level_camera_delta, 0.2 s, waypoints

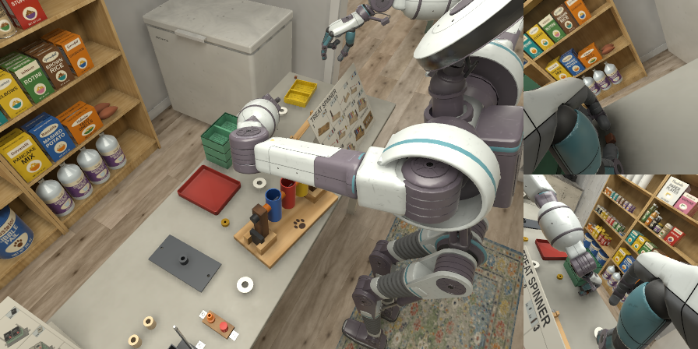R 236 750 1239, -20 98 -4, -97 -21 -10, 26, tips 21 26 153, 22 90 155, 9 54 93. L -131 1101 1189, -4 100 3, 90 5 -44, 13, tips 24 -35 133, 26 -82 135, 8 -54 93. Base. Camera 1907, -4 76 65, 100 6 0

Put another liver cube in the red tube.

R500500500t500500500i500500500m500500500 L500502500500500500501t500499500i500500500m500500501 B500500500
